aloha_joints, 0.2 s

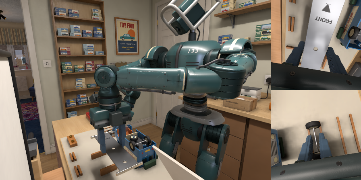R joints 67 51 -100 131 -152 82 98, 396 -181 33, 51 -7 -85, -13 -99 0, 16. L joints 83 13 -82 65 -100 94 -47, 561 66 133, 1 3 -100, -99 13 0, 52. Torso joints 450. Base. Camera 773 432 390, -63 -75 -21, -76 64 -2
[1.444, 0.229, -1.426, 1.126, -1.753, 1.639, -0.822, 0.47, 1.167, 0.883, -1.753, 2.281, -2.648, 1.425, 1.702, 0.14, 0.450, 0.000, 0.000, 0.000]

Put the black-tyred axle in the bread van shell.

[1.445, 0.230, -1.425, 1.128, -1.753, 1.640, -0.821, 0.11, 1.161, 0.880, -1.756, 2.277, -2.656, 1.422, 1.705, 0.14, 0.450, 0.000, 0.000, 0.000]
